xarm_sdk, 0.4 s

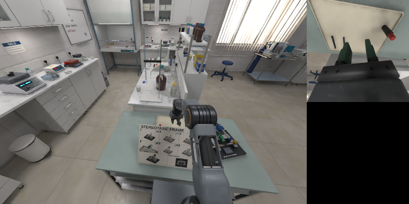R 608 70 162, 1 0 -100, -31 95 -1, 38. Base. Camera 25 177 830, 77 10 -63, 13 -99 0
arm.set_servo_cartesian([608.1, 69.7, 161.8, -179.6, 0.4, -162.1])
arm.set_gripper_position(341)
base.move(0.0, 0.0, 0.0)

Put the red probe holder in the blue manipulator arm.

arm.set_servo_cartesian([606.6, 165.3, 137.5, -179.8, 0.6, -162.1])
